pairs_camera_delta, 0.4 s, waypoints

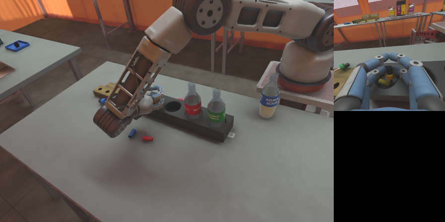R -38 -67 848, 48 -38 79, 87 32 -37, 0, tips 19 -7 146, 18 7 146, -18 15 147, -18 -15 146. Base. Camera 582, -13 -74 -66

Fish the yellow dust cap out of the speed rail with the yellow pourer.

position x=-14 y=-5 z=-3 rotation rx=+1.3 ry=-1.3 rz=+4.7 thumb thumb_x=+0 thumb_y=+2 thumb_z=-1 index index_x=+0 index_y=-3 index_z=-2 middle middle_x=+0 middle_y=-5 middle_z=-2 ring ring_x=+0 ring_y=+4 ring_z=-2
